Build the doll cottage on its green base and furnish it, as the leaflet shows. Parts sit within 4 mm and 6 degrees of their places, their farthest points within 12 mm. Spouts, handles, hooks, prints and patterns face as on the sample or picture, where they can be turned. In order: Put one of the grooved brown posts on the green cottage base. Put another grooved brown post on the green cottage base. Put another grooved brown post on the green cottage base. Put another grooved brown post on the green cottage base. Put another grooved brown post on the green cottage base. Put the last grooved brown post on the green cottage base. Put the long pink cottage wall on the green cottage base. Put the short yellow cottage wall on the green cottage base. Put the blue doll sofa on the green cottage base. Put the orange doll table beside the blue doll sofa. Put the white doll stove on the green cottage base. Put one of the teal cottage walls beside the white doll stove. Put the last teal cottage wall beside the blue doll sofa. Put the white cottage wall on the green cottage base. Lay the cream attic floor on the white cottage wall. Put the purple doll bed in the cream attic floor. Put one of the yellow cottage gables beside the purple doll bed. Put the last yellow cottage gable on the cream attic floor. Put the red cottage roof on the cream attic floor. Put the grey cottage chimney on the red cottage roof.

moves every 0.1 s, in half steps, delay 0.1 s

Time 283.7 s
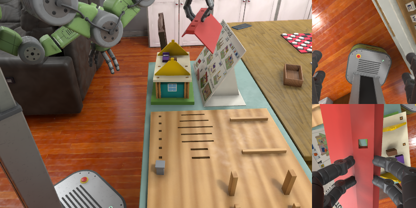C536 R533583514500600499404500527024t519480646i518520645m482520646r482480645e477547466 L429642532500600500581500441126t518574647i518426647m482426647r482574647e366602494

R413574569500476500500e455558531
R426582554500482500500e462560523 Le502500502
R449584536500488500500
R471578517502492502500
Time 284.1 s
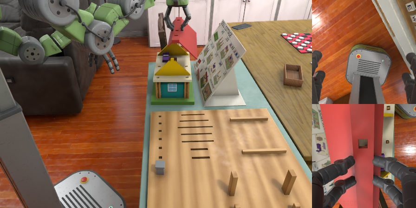C536 R515600529501600499401501510024t519480646i518520645m482520646r482480645e468561471 L429642532500600500581500441126t518574647i518426647m482426647r482574647e366602494

R487566504
R496550499500500500500
R500528498
R498512498
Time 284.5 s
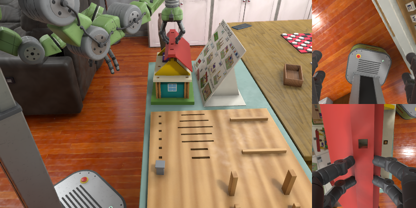C536 R513614530500600499400500508024t519480646i518520645m482520646r482480645e467569471 L429642532500600500581500441126t518574647i518426647m482426647r482574647e366602494

hold
hold
R499496496
hold
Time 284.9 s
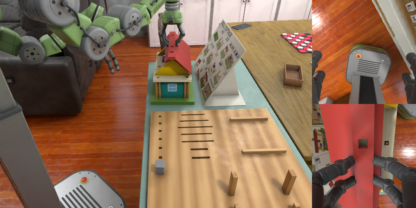C536 R513615531500600499400500508024t519480646i518520645m482520646r482480645e467570471 L429642532500600500581500441126t518574647i518426647m482426647r482574647e366602494

hold
R499498496502500500500
R501498494
R499498494502500500500
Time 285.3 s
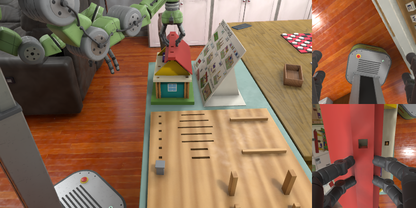C536 R513615530500600500400500508024t519480646i518520645m482520646r482480645e467570470 L429642532500600500581500441126t518574647i518426647m482426647r482574647e366602494

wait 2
R500498498
hold
R498502498
R498504498
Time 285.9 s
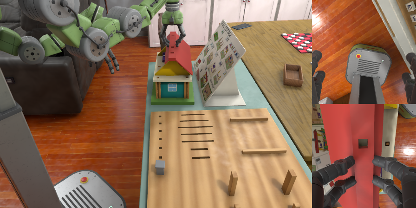C536 R513615530500600501400500508024t519480646i518520645m482520646r482480645e467571470 L429642532500600500581500441126t518574647i518426647m482426647r482574647e366602494

R498506498
R498508498500500500500
R498508498
R500506498
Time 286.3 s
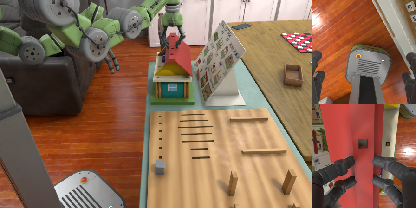C536 R513618530500600500400500508024t519480646i518520645m482520646r482480645e467572470 L429642532500600500581500441126t518574647i518426647m482426647r482574647e366602494

R500508498
R498508498
R498510498
R498512498
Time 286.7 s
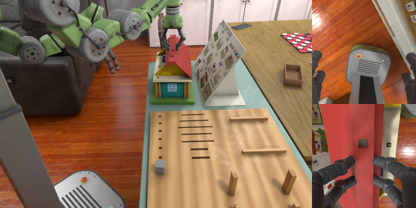C536 R513620530500600500400500508024t519480646i518520645m482520646r482480645e467574470 L429642532500600500581500441126t518574647i518426647m482426647r482574647e366602494

R498510498
R497508496
hold
hold
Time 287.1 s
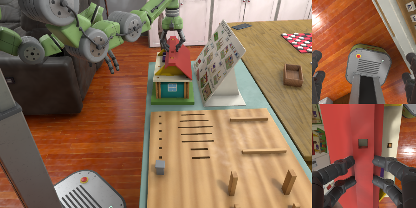C536 R513621530500600501400500508024t519480646i518520645m482520646r482480645e467575470 L429642532500600500581500441126t518574647i518426647m482426647r482574647e366602494

hold
R500506498t500511496i500484495m500484494r500516494
R500502498t500499500i500499500m500499500r500501500
Ri500501500m500501500r500499500
R498502498500500500500t500499500i500501500m500501500r500498500
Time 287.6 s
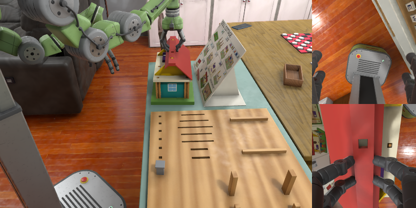C536 R513621530500600501400500508026t519479646i518521646m482521646r482479646e467574470 L429642532500600500581500441126t518574647i518426647m482426647r482574647e366602494

Rt500498500i500502500m500502500r500498500
Rt500498500i500502500m500502500r500498500
Rt500490500i500510500m500510500r500491500
Rt500488500i500510500m500510500r500490500
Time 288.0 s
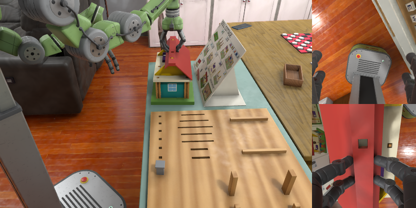C536 R513622530500600500400500508031t519476646i518524646m482524646r482476646e467575470 L429642532500600500581500441126t518574647i518426647m482426647r482574647e366602494

Rt500491501i500508501r500491501
Ri500504501
Rm500502500
Ri500501500r500499500
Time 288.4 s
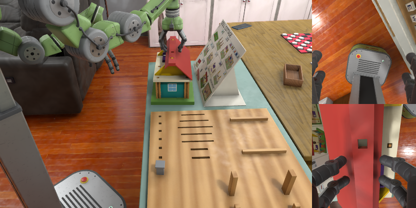C536 R513622530500600500400500508052t519466647i518534647m482533646r482466647e467575470 L429642532500600500581500441126t518574647i518426647m482426647r482574647e366602494

hold
hold
hold
R499498496
R501498496
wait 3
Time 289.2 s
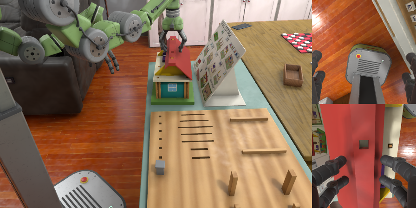C536 R513622530500600500400500508052t519466647i518534647m482534646r482466647e467575470 L429642532500600500581500441126t518574647i518426647m482426647r482574647e366602494

R497492496
R499480496
R505462493
R514448485
R534454465
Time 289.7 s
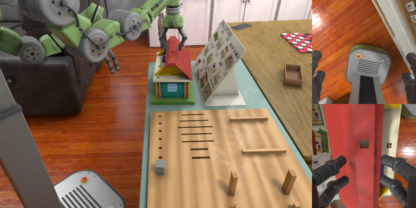C536 R514616529500600501400500508052t519466647i518534647m482534646r482466647e468570469 L429642532500600500581500441126t518574647i518426647m482426647r482574647e366602494

R559468443
R584482416
R597494397
R598498389
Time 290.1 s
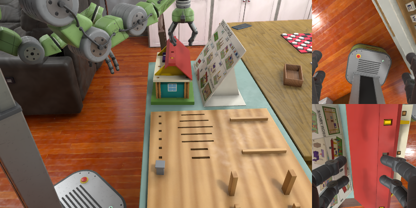C536 R529610515500600501400500508052t519466647i518534647m482534646r482466647e476567461 L429642532500600500581500441126t518574647i518426647m482426647r482574647e366602494

R591498386e544484451
R581498388
R570498390
R557498390498502498500
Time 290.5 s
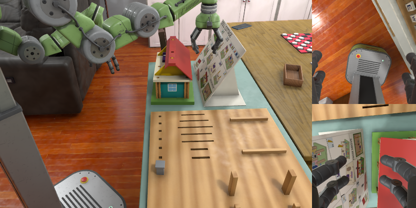C536 R549610490499600501400499508052t519466647i518534647m482534646r482466647e485564450 L429642532500600500581500441126t518574647i518426647m482426647r482574647e365601493

R548498394
R536498394
R524498396
R512498398
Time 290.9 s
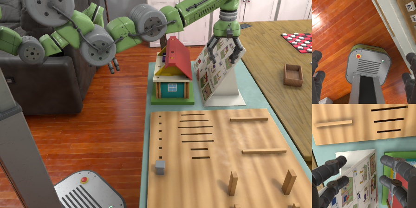C536 R559610467499600501400499509052t519466647i518534647m482534646r482466647e488564439 L429642532500600500581500441126t518574647i518426647m482426647r482574647e365601493

R502496400
R491498402
R479498404
R467498404
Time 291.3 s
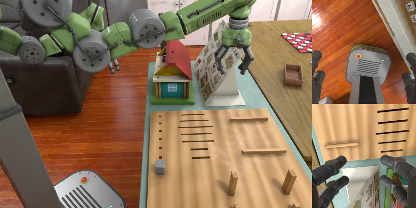C536 R559610445500600501400500509052t519466647i518534647m482534646r482466647e485566429 L429642532500600500581500441126t518574647i518426647m482426647r482574647e366601494

R457498406
R445504408498502500500
R435514410
R423534410e433544467 Le502498502
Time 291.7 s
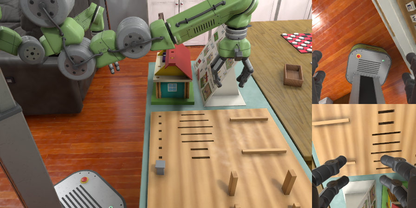C536 R550611424501600500400501510052t519466647i518534647m482534646r482466647e473569419 L429642532500600500581500441126t518574647i518426647m482426647r482574647e366601494

R413554412
R401572414
R391582416
R378592418
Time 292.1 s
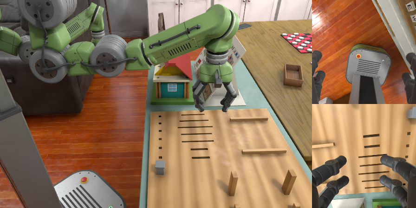C536 R530624405501600500400501510052t519466647i518534647m482534646r482466647e453582414 L429642532500600500581500441126t518574647i518426647m482426647r482574647e366601494

R370592422
R371592430
R384588442
R411576457
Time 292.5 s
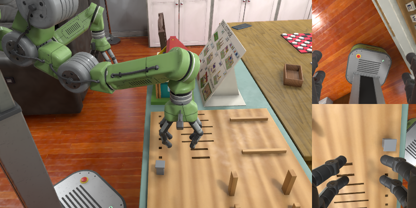C536 R504643388501600501400501510052t519466647i518534647m482534646r482466647e430592417 L429642532500600500581500441126t518574647i518426647m482426647r482574647e366601494

R442558474
R471536487
R489518496
Re498538500
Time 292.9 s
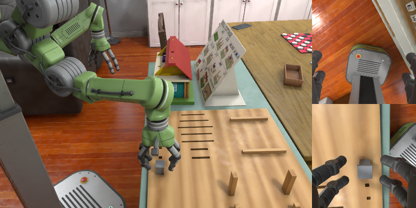C536 R493654383500600500400500510052t519466647i518534647m482534646r482466647e425595420 L429642532500600500581500441126t518574647i518426647m482426647r482574647e366601494

Re500540500
R498500500
R498500500
hold
hold
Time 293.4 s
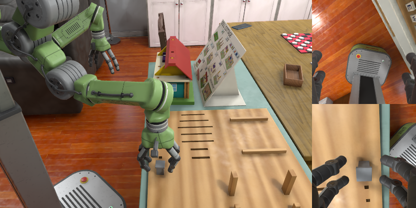C536 R493655383500600500400500510052t519466647i518534647m482534646r482466647e425597420 L429642532500600500581500441126t518574647i518426647m482426647r482574647e366601494

Re498518502
R498500502
hold
Re498510502
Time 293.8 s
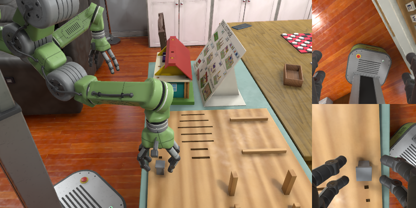C536 R493655384500600500400500510052t519466647i518534647m482534646r482466647e425599420 L429642532500600500581500441126t518574647i518426647m482426647r482574647e366601494

hold
hold
R497506496500502500500t500506500i500495500m500495501r500506500
R497516496t500512500i500489500m500489501r500511500
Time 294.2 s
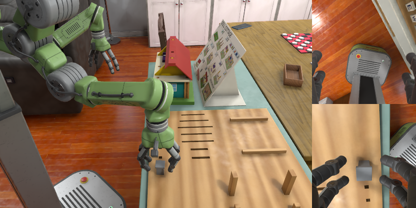C536 R493655383500600500401500510050t519467647i518533647m482533646r482467647e425599420 L429642532500600500581500441126t518574647i518426647m482426647r482574647e366601494

R500524498t500513500i500488500m500489500r500512500
R500526498t500512500i500488500m500488500r500512500
R498522498t500504499i500496499m500495499r500504499
R498514498t500508497i500489496m500488496r500511496
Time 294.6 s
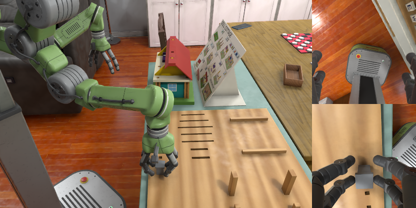C536 R493661383500600500401500511023t519481647i518520646m482521647r482479647e425601420 L429642532500600500581500441126t518574647i518426647m482426647r482574647e366601494

Rt500512495i500483494m500481493r500519493
Rt500514494i500480492m500479491r500521491
Ri500487494m500481492
Rt500503499i500494498r500519493
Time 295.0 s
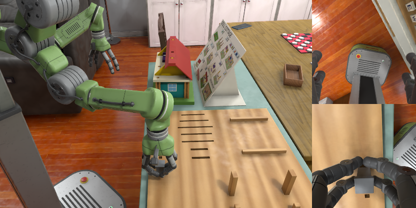C536 R493662383500600500401500511000t519493642i518505640m482517645r482483645e425602420 L429642532500600500581500441126t518574647i518426647m482426647r482574647e366601494

Rt500496502i500504502m500490497r500510497
Rt500490504i500513505m500499500r500501500
Rr500501500
Rt500498500i500503501m500493497r500507497
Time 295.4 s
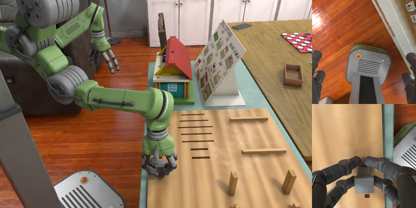C536 R493661383500600500401500511013t519484645i518514644m482518646r482481646e425602420 L429642532500600500581500441126t518574647i518426647m482426647r482574647e366601494

Rt500508497i500490496m500484494r500516494
R498494500t500512495i500484493m500480492r500520492
R500486500
R502466502t500504498i500494497
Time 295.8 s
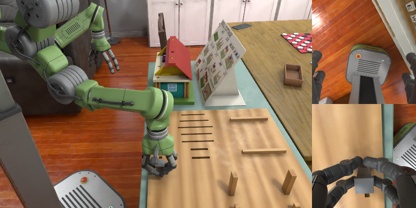C536 R493660383500600500401500511000t519492642i518505640m482517645r482483645e425601420 L429642532500600500581500441126t518574647i518426647m482426647r482574647e366601494

R505446503t500497502i500504502m500490497r500510497
R524428510t500490504i500513505m500499500r500501500
R549416522m500499500r500501500
R580412536t500498501i500503502m500493498r500507498
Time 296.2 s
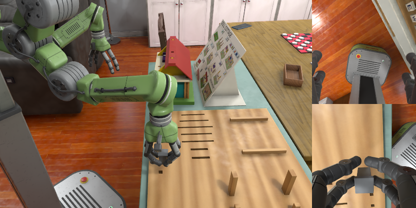C536 R499645386500600499401500511013t519485645i518514644m482518646r482481646e430596417 L429642532500600500581500441126t518574647i518426647m482426647r482574647e366601494

R606412548t500507497i500491496m500485495r500515495e593470473 Le500498500
R622412559t500512495i500484493m500480492r500520492e610464480
R626412569
R619410574t500503499i500495498m500483493r500517493
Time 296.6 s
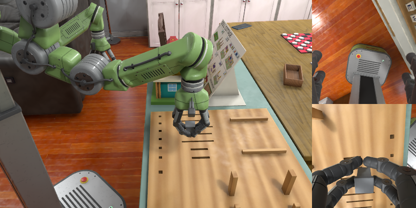C536 R524627398499600499401499511000t519492642i518505641m482517645r482483645e453587413 L429642532500600500581500441126t518574647i518426647m482426647r482574647e366601494

R607410576t500491504i500512506m500500501r500501501
R593418577
R581434577501498496500m500499502e580440524
R569456579r500503501e562448529 Le502508502
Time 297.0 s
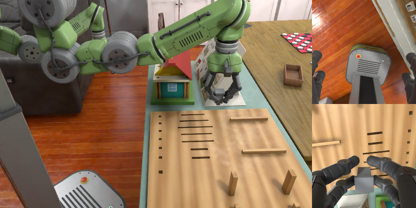C536 R546610415499600499401499510015t519484646i518515646m482519647r482481647e473572417 L429642532500600500581500441126t518574647i518426647m482426647r482574647e365600493

R559476581m500497500r500503500e555460533
R547492583m500496499r500504500e547480534
R538496585r500504499e539490538
R523502585m500496498
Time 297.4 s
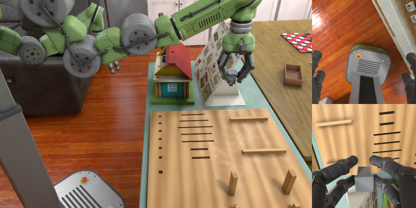C536 R558606434500600499400500510017t519484646i518516646m482519648r482481648e484565425 L429642532500600500581500441126t518574647i518426647m482426647r482574647e366602494

R514502587m500495498r500504498
R500500589r500505498
R488500592m500495498
R478500591500498500500r500505498
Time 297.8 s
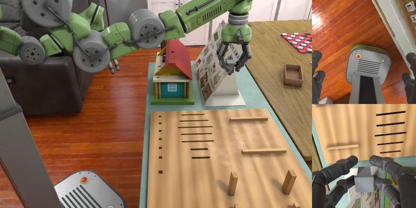C536 R559607454500600499400500510017t519484646i518516646m482518647r482482647e487565434 L429642532500600500581500441126t518574647i518426647m482426647r482574647e366602494

R466498594m500494498
R454498596r500506498
R442500598e469502540
R431498600m500493498r500506498e462500539
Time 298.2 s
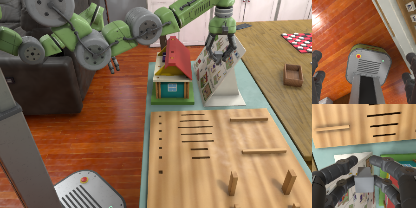C536 R550607475500600499400500509017t519484646i518516646m482518647r482482647e482565444 L429642532500600500581500441126t518574647i518426647m482426647r482574647e366602494

R419498602e458506540
R409500602
R400498601m500493497r500507497
R397498596m500492497
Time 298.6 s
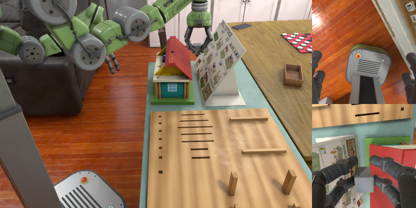C536 R531607497501600499400501509017t519484646i518516646m482518647r482482647e472567453 L429642532500600500581500441126t518574647i518426647m482426647r482574647e366601494

R400498587
R420502565r500508498
R445506542
R467510522502498502500
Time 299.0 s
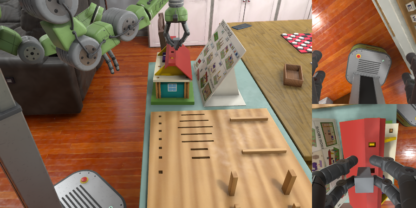C536 R513607513501600499400501509017t519484646i518516646m482518647r482482647e464570459 L429642532500600500581500441126t518574647i518426647m482426647r482574647e366601494

R487510506m500492497
R498506498m500491497
R500502498r500509497
hold
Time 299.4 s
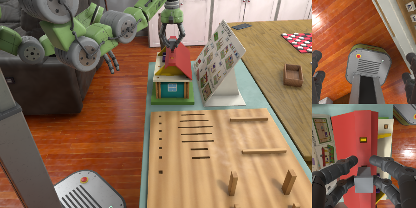C536 R512609514500600500400500508017t519484646i518516646m482518646r482482647e463571459 L429642532500600500581500441126t518574647i518426647m482426647r482574647e366601494

hold
Rr500510497
hold
Rm500490497
R499498496
Rr500510497
hold
Rr500511497
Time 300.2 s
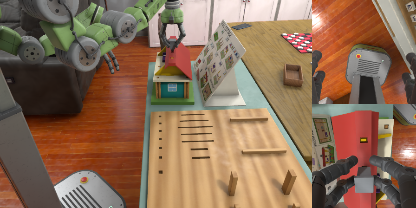C536 R512609514500600500400500508017t519484646i518516646m482518647r482482647e463571459 L429642532500600500581500441126t518574647i518426647m482426647r482574647e366601494

hold
R498500498m500489497
R498502498500500498500
R498504498
R498506498502498498500e498502500
R498506500r500511496e498500498
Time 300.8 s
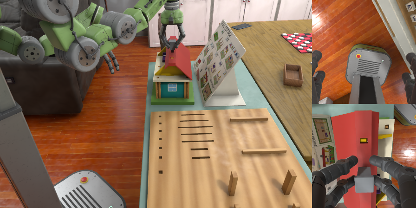C536 R512610514501600500400501508017t519483646i518516646m482518647r482482647e463572459 L429642532500600500581500441126t518574647i518426647m482426647r482574647e366601493

R498508500m500488496e498500500
R498510498r500512496e500502500
R498512498e500502500
R498512498e500504500
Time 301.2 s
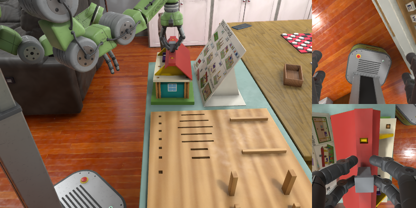C536 R512613514501600500400501507017t519484646i518516646m482518647r482482647e462572458 L429642532500600500581500441126t518574647i518426647m482426647r482574647e365601493

R497512496m500487496e500506500
R497508496
hold
Rr500512495
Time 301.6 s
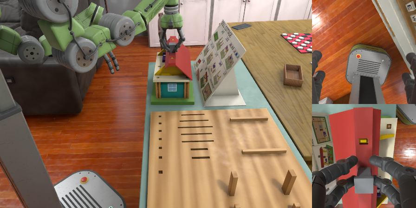C536 R512614514502600501400502507017t519484646i518516646m482517647r482482647e462573458 L429642532500600500581500441126t518574647i518426647m482426647r482574647e366601493

Rr500513495
R500504498
Rt500494500i500506500m500494496r500506496
R498500498t500491500i500509500m500497497r500503497
Rm500499497r500501497
Rm500500498r500501498
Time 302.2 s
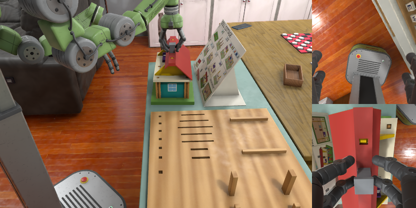C536 R512614514501600500400501507032t519476646i518523646m482518645r482481645e462573458 L429642532500600500581500441126t518574647i518426647m482426647r482574647e366601494

Rm500501499r500500499
Rm500502500r500499500
Rm500502500r500497501
R500498498m500503501r500496501
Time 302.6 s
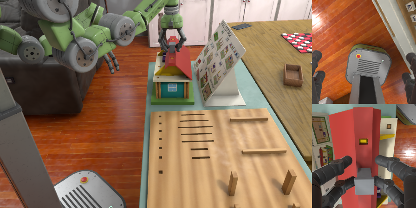C536 R512614514502600500400501507034t519475646i518525646m482520645r482480644e462573458 L429642532500600500581500441126t518574647i518426647m482426647r482574647e365601493

Rm500504502r500495502
Rm500504502
hold
hold
R498490498t500495500i500505500m500506500r500494500
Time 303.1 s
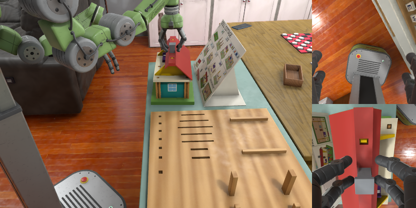C536 R512614514501600500400501507034t519475646i518525646m482525647r482476646e462573458 L429642532500600500581500441126t518574647i518426647m482426647r482574647e365601493

R498482498t500489500i500511500m500511500r500488500
R498466498t500485500i500515500m500516500r500484500
R499454496500502500500t500487500i500514500m500514500r500486500
R507462484500504500500i500509500
